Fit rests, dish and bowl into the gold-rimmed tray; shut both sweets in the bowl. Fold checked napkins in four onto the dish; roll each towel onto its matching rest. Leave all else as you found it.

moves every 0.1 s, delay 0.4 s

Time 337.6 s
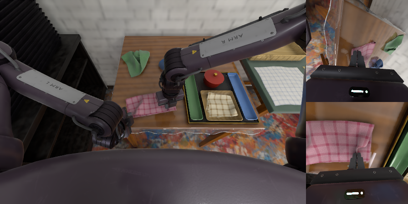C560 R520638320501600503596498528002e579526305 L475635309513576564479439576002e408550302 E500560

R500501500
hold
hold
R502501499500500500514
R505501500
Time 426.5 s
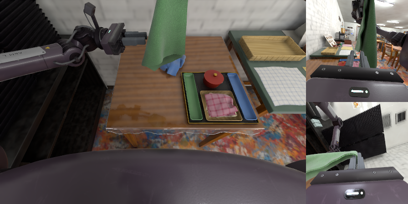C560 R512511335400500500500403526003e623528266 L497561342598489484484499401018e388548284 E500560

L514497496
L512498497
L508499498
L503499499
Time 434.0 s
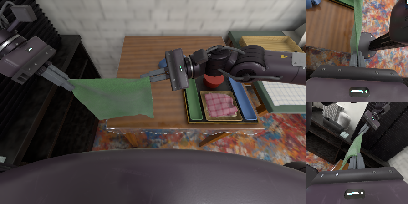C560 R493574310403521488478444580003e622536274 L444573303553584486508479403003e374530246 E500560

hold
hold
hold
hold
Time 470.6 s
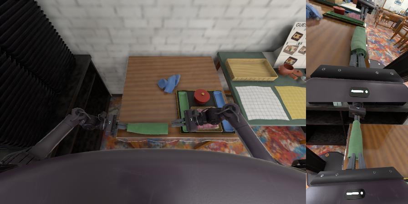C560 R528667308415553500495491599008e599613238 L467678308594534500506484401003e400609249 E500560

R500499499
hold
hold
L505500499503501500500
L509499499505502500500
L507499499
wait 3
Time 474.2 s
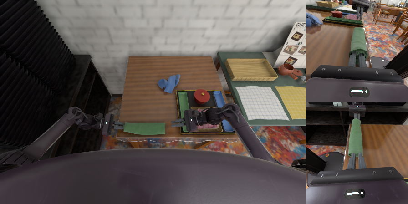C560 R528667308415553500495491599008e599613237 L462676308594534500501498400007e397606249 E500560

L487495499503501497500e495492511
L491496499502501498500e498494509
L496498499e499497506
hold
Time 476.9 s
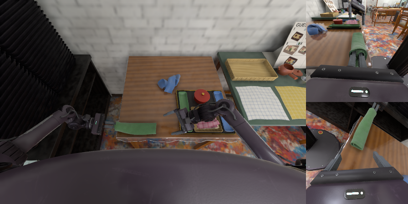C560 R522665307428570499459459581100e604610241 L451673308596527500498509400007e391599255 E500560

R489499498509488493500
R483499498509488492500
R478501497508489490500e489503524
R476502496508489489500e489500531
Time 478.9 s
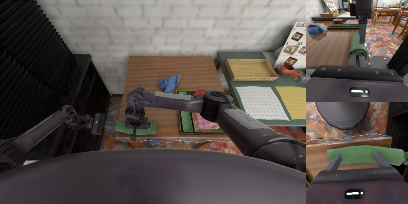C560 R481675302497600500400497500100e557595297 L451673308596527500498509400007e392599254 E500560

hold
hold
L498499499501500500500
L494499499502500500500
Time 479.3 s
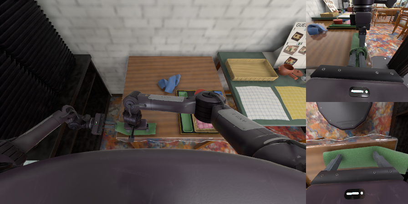C560 R479681302500600500400500500100e551595297 L451673308596527500498509400007e392599254 E500560

L491499499502501500500
L489498500503501500500
L489497501503501500500e497492510
L489496502503501500500e496491511
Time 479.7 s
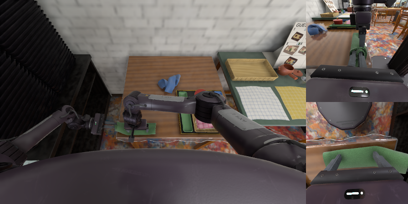C560 R479681302500600500400500500100e551595297 L450673308596527500498509400007e392599254 E500560

L490495503503501500500e498492511
L490495503502501500500e500491511
L493496503502500500500e499493509
L496497502
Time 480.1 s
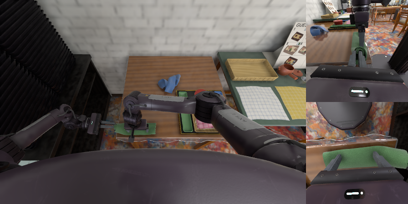C560 R480681302500600500400500500100e551595297 L445672308596527500496513401007e391596257 E500560

L499498500
L500498499
hold
hold
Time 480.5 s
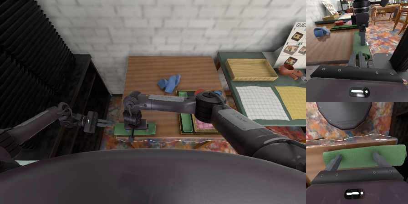C560 R480681302500600500400500500100e551595297 L441671310596527500496517402007e389593261 E500560

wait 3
L502498498
hold
hold
L502499499
hold
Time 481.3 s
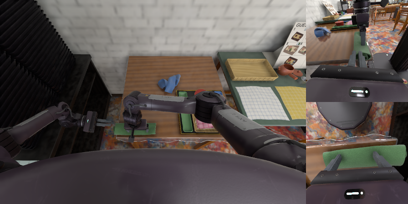C560 R480681302500600500400500500100e551595297 L441671310596527500496517402007e389592261 E500560

L501499499500500500540
R501499500 L500501499500500500540
R501498501 L499503501500500500540
R501497504 L497505503500500500540
R501496507 L495506504500500500540
R501497509 L496505504500500501540
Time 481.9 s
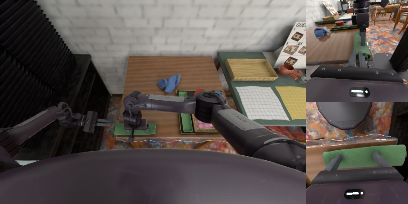C560 R480681302500600500400500500100e551595297 L441671310596527500496517401007e389592261 E500560

R501499511 L498503503501500501537
R502499511 L499502501
R502499511 L499502501
R502499512 L499502502
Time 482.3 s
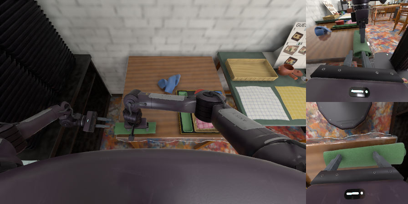C560 R480680304500600500400500500100e551594297 L439673312596527500496516401033e392593267 E500560

R502499512 L499502503
R502499512 L499502502
R502499511 L499502501
R502499511 L499502501
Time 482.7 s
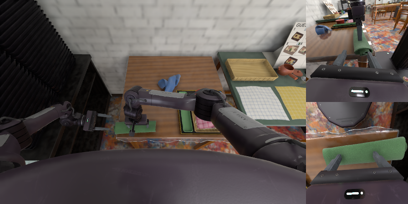C560 R480680309500600499400500500100e551593298 L438675313596527500496517402070e394593270 E500560

R501499511 L499502502
R502500512 L499502502
R502500512 L499502502
R502499511 L499502502
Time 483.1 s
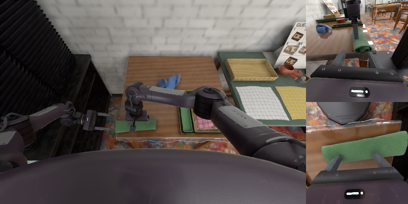C560 R480680315500600499400500500100e550591299 L436677315596527500496517402070e396593273 E500560

R501499510 L500501502
R501499508 L500501501
R501499506 L500501500
hold
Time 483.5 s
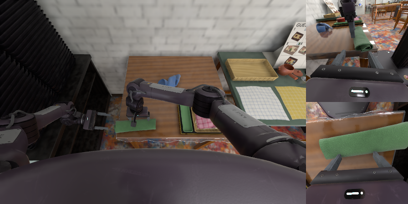C560 R481680320500600499400500500100e548590299 L435678316596527500496517402070e399593275 E500560

hold
hold
hold
R502499499
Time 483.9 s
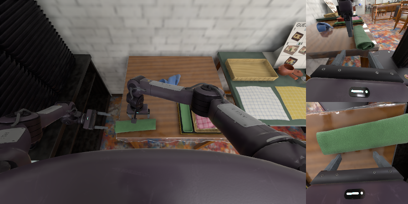C560 R481680324500600499400500500100e547589300 L435679317596527500496517402070e400594277 E500560

hold
R502499499
hold
hold
hold
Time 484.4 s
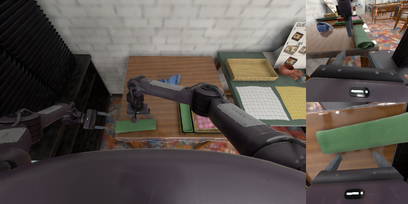C560 R481680325500600500400500500100e547589300 L435679317596527500496517402070e400594277 E500560

R501496498 L500499497504502500460
R501493498 L500500496508503500460
R501490498 L499500494513503499460
R501488497 L498500493516504499500
R501490493 L497501492517505499460
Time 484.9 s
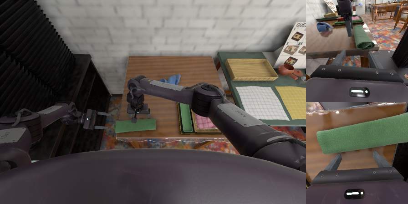C560 R481680324500600500400500500100e547589300 L435679317596527500495518402070e400594277 E500560

R500494490 L498501492517505499465
R500497487e501499501 L499501493517504499500
R500498486 L498501493517504500500
R501499487 L498501493517504500500
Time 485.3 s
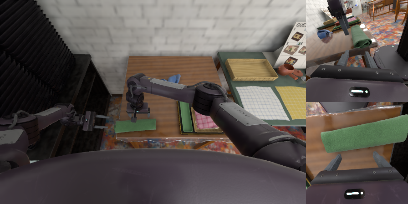C560 R481675324500600500400500500100e549588301 L433680315597526500490538408042e399593275 E500560

R501500487 L498500493517504499500
R500500486 L498501494517504499500
R500499486 L499501495517504500500
R500500487 L501501496517504500500
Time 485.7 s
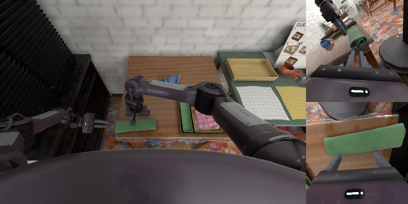C560 R481674318500600500400500500100e550588301 L432681312597525500484560422014e396593272 E500560

R500502488 L501501497518504500500
R500506490 L501502498517504500500
R500509492 L501502499517504500500
R500511495 L501502499517504500500
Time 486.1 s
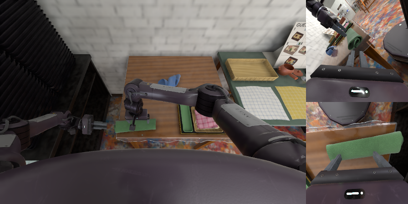C560 R481674313500600500400500500100e551590300 L431682310597524500481578441014e394593270 E500560

R501511497 L501501498516504500500
R501509498 L501500498513503500500
R501506499 L501500499509502501500
L501500499505501501500
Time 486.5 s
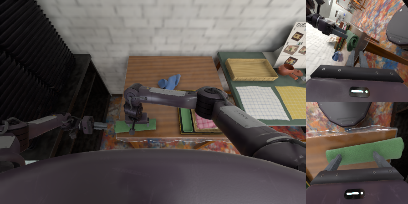C560 R480678309500600500400500500100e551592299 L431683310597524500478591465014e394593269 E500560

hold
hold
hold
hold
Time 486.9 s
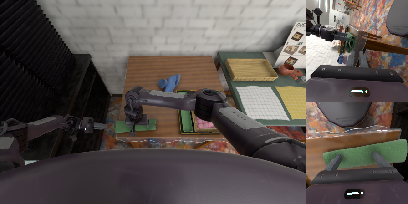C560 R480681309500600500400500500100e551593298 L431684310597524500476596482014e393593268 E500560

hold
L500499500
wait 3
R498500499
R494500499
R491500499
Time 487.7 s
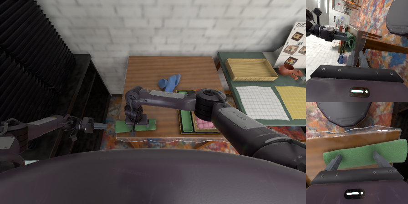C560 R480681309500600500400500500100e551593298 L431684310597524500476596483014e394593269 E500560

R489500499
R490500499
R494500499
R498500499
hold
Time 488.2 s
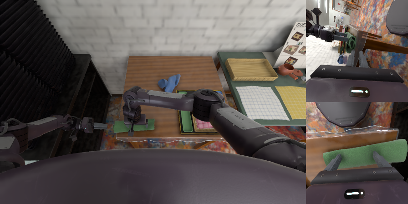C560 R478681309500600500400500500100e548593297 L431684310597524500476596483014e394593269 E500560

hold
L502499499503501499500
L504500499505502497500
L507502499508502496500
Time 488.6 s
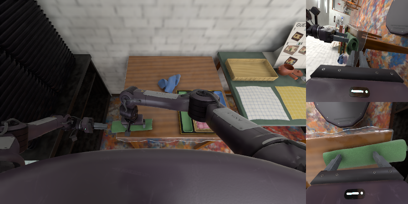C560 R475681309500600500400500500100e545593297 L431684310597524500476596483014e394593269 E500560

L508502499510502496500
L507502499511502496500
L508502498511501495500
L509502499510501495500
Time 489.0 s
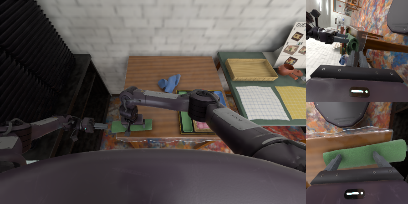C560 R475681309500600500400500500100e545593297 L432684310598521500479597488014e395594269 E500560

L509502499508501496500
L510501499506501497500
L510500499503500497500
L510500499502500497500
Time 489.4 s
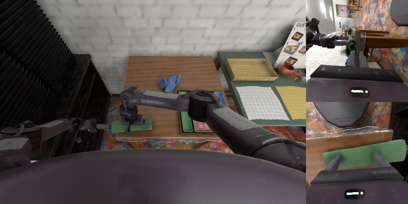C560 R475681309500600500400500500100e545593297 L435686310599514500486599505014e400599269 E500560

L511500499502500498500
L509499499
L506498499501500499497
hold
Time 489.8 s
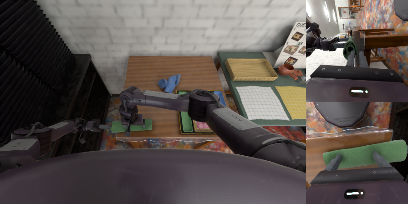C560 R474681309500600500400500500100e545593297 L439687310600509500491599512014e405603269 E500560

L502499499
L501499499500500500496
hold
L501498499500500500503
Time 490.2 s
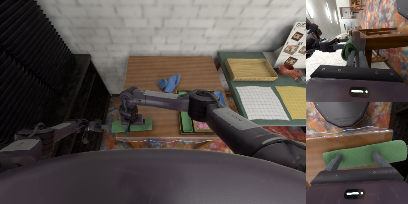C560 R474681309500600500400500500100e545593297 L442687310600507500493599514014e406605269 E500560

hold
hold
L501499499
hold
hold
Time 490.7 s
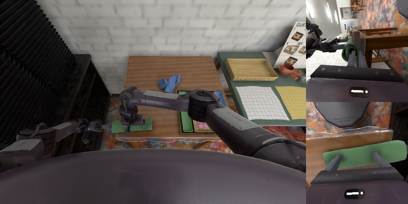C560 R474681309500600500400500500100e545593297 L442687310600506500494599514010e407605269 E500560

hold
L501498499500500500497
hold
L501498499500500500497
L501499499500500500497
hold
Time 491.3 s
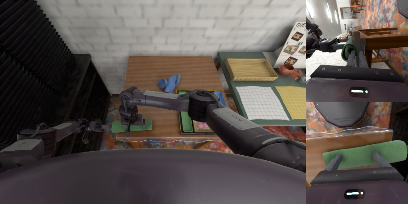C560 R474681309500600500400500500100e545593297 L442687310600506500494599514013e407605270 E500560

L501498498500500501497
L501498498
hold
hold
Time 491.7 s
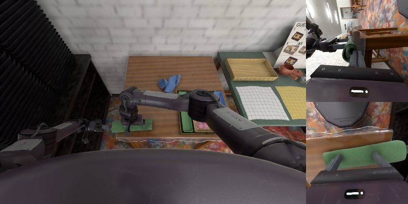C560 R474681309500600500400500500100e545593297 L442687310600506500494599514003e408605270 E500560

R501500500
hold
hold
hold
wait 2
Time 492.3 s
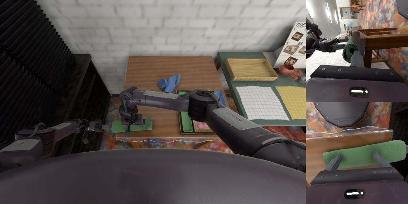C560 R474681309500600500400500500100e545593297 L442687310600507500493599514000e406605269 E500560

hold
L498500499500500500518
L495501499
L493501500
L494501499
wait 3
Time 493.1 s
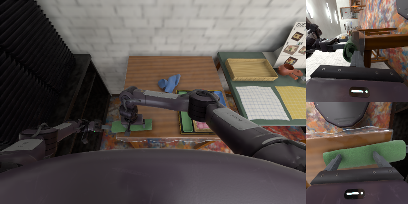C560 R474681309500600499400500500100e545593297 L440688310600507500493599514000e409606270 E500560

hold
hold
hold
hold
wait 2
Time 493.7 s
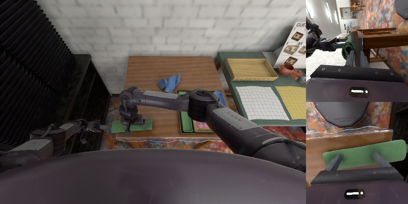C560 R474681309500600499400500500100e545593297 L439689310600507500493599514018e413609270 E500560

L501497498
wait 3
L503498499
L504498499
L506498500
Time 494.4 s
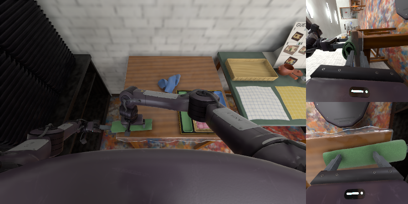C560 R474681309500600499400500500100e545593297 L438688310600507500493599514018e412608270 E500560

L507498500
L507498500
L506498500
L506499500
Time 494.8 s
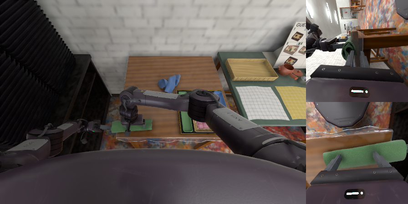C560 R474681309500600499400500500100e545593297 L439688310600507500493599514018e412608270 E500560

L504499500
hold
L502498499
hold
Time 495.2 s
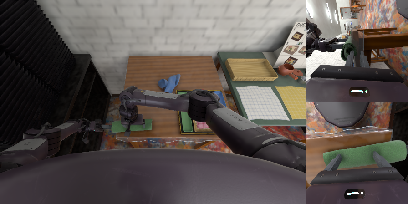C560 R474681309500600499400500500100e545593297 L442688310600507500493599514018e410607270 E500560

hold
hold
L503498499500500500495
L504498499
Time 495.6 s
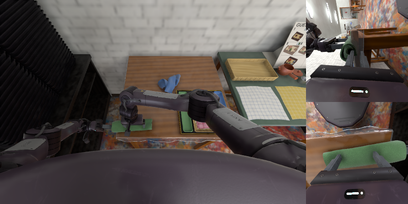C560 R474681309500600499400500500100e545593297 L442688311600507500493599514018e410607270 E500560

hold
hold
hold
L502499499500500500496
hold
